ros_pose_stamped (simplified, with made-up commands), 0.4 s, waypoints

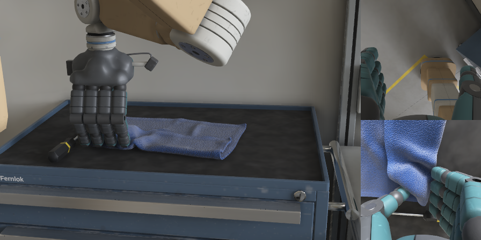R 366 -492 38, -2 1 -100, -74 67 2, 41, tips 0 -36 180, 43 30 184, 14 30 184, -14 30 184, -43 30 184. L 652 241 98, 0 0 -100, 0 -100 0, 156, tips 0 97 180, 43 -93 183, 14 -93 183, -14 -93 183, -43 -93 183. Camera -586 -41 407, 79 -53 -32, -56 -82 -3
right_pose: {position: {x: 0.3660, y: -0.4920, z: 0.0379}, orientation: {x: 0.404, y: -0.915, z: -0.006, w: 0.007}}
right_gripper: {position: 0.0408}
right_thumb: {thumb_x: 0.0000, thumb_y: -0.0361, thumb_z: 0.1803}
right_index: {index_x: 0.0427, index_y: 0.0304, index_z: 0.1838}
right_middle: {middle_x: 0.0142, middle_y: 0.0304, middle_z: 0.1838}
right_ring: {ring_x: -0.0142, ring_y: 0.0304, ring_z: 0.1838}
right_little: {little_x: -0.0427, little_y: 0.0304, little_z: 0.1838}
left_pose: {position: {x: 0.6519, y: 0.2414, z: 0.0979}, orientation: {x: -1.000, y: 0.000, z: 0.001, w: 0.001}}
left_gripper: {position: 0.1564}
left_thumb: {thumb_x: 0.0000, thumb_y: 0.0966, thumb_z: 0.1802}
left_index: {index_x: 0.0427, index_y: -0.0934, index_z: 0.1834}
left_middle: {middle_x: 0.0142, middle_y: -0.0934, middle_z: 0.1834}
left_ring: {ring_x: -0.0142, ring_y: -0.0934, ring_z: 0.1834}
left_little: {little_x: -0.0427, little_y: -0.0934, little_z: 0.1834}

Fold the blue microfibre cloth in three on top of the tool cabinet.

right_pose: {position: {x: 0.3623, y: -0.4881, z: 0.0382}, orientation: {x: 0.404, y: -0.915, z: -0.006, w: 0.007}}
right_gripper: {position: 0.0247}
right_thumb: {thumb_x: 0.0000, thumb_y: -0.0285, thumb_z: 0.1803}
right_index: {index_x: 0.0427, index_y: 0.0206, index_z: 0.1838}
right_middle: {middle_x: 0.0142, middle_y: 0.0206, middle_z: 0.1838}
right_ring: {ring_x: -0.0142, ring_y: 0.0206, ring_z: 0.1838}
right_little: {little_x: -0.0427, little_y: 0.0206, little_z: 0.1838}
left_pose: {position: {x: 0.6519, y: 0.2415, z: 0.0979}, orientation: {x: -1.000, y: 0.000, z: 0.001, w: 0.001}}
